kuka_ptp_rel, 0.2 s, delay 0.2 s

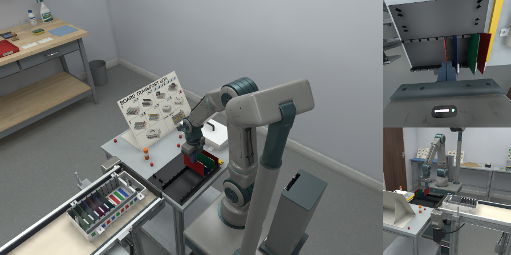R joints 7 4 -4 140 0 36 -12, 357 -60 118, 0 0 -100, 1 -100 0, 1. Torso joints 562. Base. Camera -246 622 1090, 51 -57 -65, -75 -67 -1

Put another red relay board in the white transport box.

PTP_REL {A1 -2.98, A2 -3.10, A3 3.10, A4 -4.47, A5 0.06, A6 7.62, A7 6.01}
GRIP(0.0)
